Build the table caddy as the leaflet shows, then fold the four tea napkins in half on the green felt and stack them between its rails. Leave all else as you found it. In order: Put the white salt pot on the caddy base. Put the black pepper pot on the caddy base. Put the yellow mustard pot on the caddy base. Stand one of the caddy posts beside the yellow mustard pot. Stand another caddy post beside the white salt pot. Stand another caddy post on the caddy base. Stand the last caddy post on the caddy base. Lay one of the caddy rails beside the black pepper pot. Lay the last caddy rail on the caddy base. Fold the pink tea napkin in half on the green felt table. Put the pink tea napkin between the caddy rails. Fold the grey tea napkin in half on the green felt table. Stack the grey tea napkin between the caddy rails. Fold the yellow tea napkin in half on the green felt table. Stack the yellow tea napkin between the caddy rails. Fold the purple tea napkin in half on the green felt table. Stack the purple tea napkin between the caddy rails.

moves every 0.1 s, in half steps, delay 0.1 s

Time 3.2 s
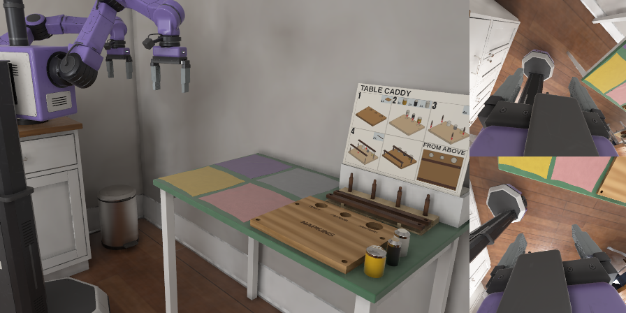C517 R450543562497600500591502459094e395468621 L371549709500600500591500459094e287495702

R473564525498500536500e530512492
R464576530496498544500e538516492
R454584532493496550500e544522492
R444590535491494557500e550526489
R434592538487492563500e553532487
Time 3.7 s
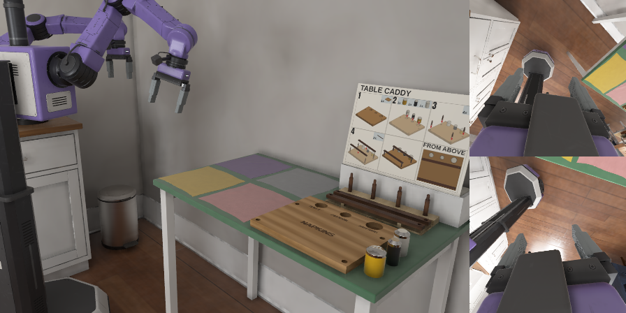C517 R443559568467594496587528460094e402471619 L371549709500600500591500459094e287495702

R426590538483488567500e557536483
R422586538479482567500e559540481
R420582538477476565500e561544479
R422576538475470561500e561550477
R426572540475462555500e559554475
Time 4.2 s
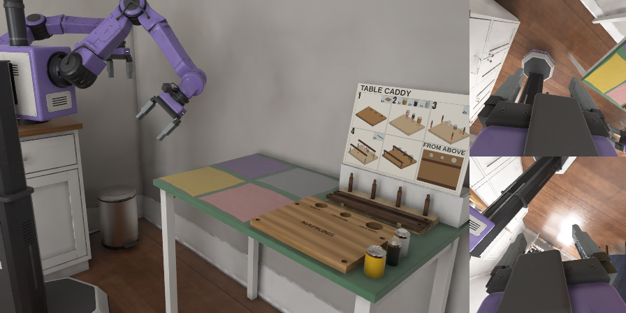C517 R427578576428566478569562462094e414479616 L371549709500600500591500459094e287495702

R436568541476454547500e557558471
R446566547482448537500e554560469
R459564552487444525500e550562465
R471564564495442512500e546562464
R484564575504444500500e542564460
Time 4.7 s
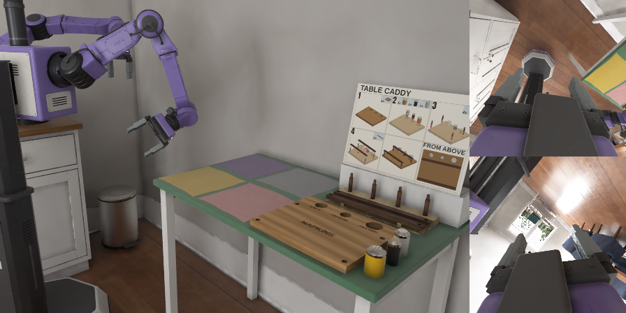C517 R414593586427536442559577474094e427492610 L371549709500600500591500459094e287495702

R495562590513448485500e536564456
R505558604523454473500e532562452
R516550617530460462500e526558453
R525540629538472454500e523562449
R531530635543486450500e519562445
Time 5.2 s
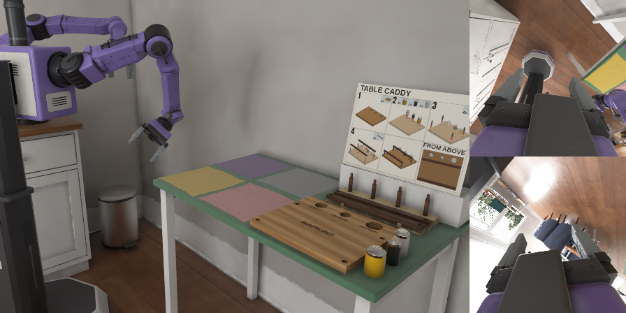C517 R415606607459552425573567507094e435506601 L371549709500600500591500459094e287495702

R531520635547504447500e515562439
R527510627551522447500e510572427
R524502617551538449500e504574422
R529492603552550453500e498574418
R537484586548558459500e492570420
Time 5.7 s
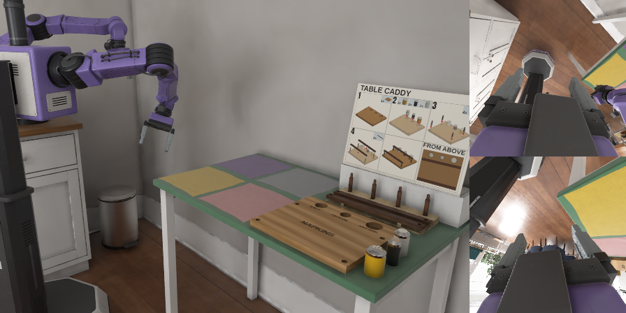C517 R421609635482586452594529516094e438520589 L371549709500600500591500459094e287495702

R546474570546560466500
R551470555540560470500
R554466541535554472500e481550441
R552468529529548476500e484534453
R547470518523540481500e482526459
